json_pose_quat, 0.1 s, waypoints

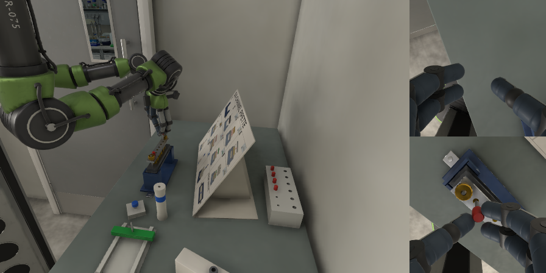R 382 -81 163, 1 -5 -100, 10 -99 5, 5, tips 0 -12 145, 12 12 146, -12 10 146. L 464 109 119, 11 13 -99, 37 -93 -8, 26, tips 0 22 145, 12 -21 147, -12 -21 147. Base. Camera 68 -754 533, 53 70 -47, 80 -60 2
{"right": {"position": [0.382, -0.081, 0.163], "rotation": [0.026, 0.998, 0.051, 0.006], "gripper": 0.005, "thumb": [0.000, -0.012, 0.145], "index": [0.012, 0.012, 0.146], "middle": [-0.012, 0.010, 0.146]}, "left": {"position": [0.464, 0.109, 0.119], "rotation": [0.052, -0.979, -0.186, -0.064], "gripper": 0.026, "thumb": [0.000, 0.022, 0.145], "index": [0.012, -0.021, 0.147], "middle": [-0.012, -0.021, 0.147]}, "base": [0.000, 0.000, 0.000]}

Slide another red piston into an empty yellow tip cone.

{"right": {"position": [0.381, -0.080, 0.159], "gripper": 0.003, "thumb": [0.000, -0.011, 0.144], "index": [0.012, 0.011, 0.145]}, "left": {"position": [0.464, 0.109, 0.120], "index": [0.012, -0.022, 0.147], "middle": [-0.012, -0.022, 0.147]}}
